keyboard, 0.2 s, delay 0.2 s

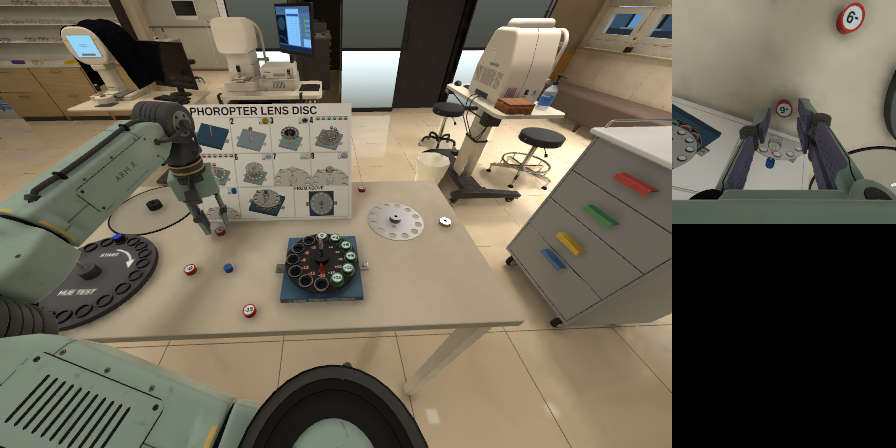R -309 392 421, 0 100 0, -92 0 -40, 35. Base. Camera 435, 0 69 72, 100 0 0

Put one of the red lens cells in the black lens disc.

> f5
